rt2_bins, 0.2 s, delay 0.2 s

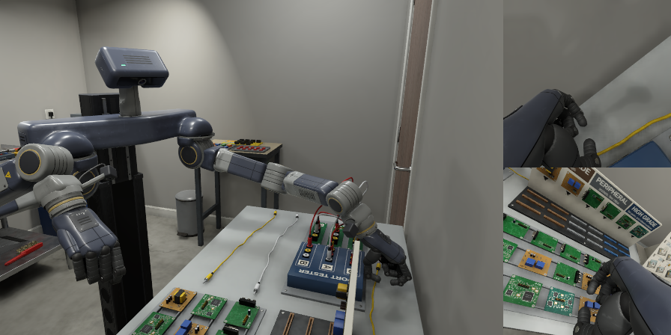R 417 -306 159, 0 1 -100, 100 9 0, 10, tips 17 29 107, 18 64 108, 7 43 74, -10 41 66, -21 39 60. L 749 223 19, 0 0 -100, -95 -31 0, 10, tips 18 -30 106, 18 -65 107, 6 -43 74, -10 -40 66, -21 -39 59. Base. Camera 952 -534 508, -62 74 -26, 77 64 0

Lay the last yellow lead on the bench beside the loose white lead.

0 128 128 128 128 128 128 228 128 128 128 128 128 128 128 128 128 128 128 128 128 128 128 118 150 127 128 128 128 230 128 128 128 128 128 128 128 128 128 128 128 128 128 128 128 128 128 128
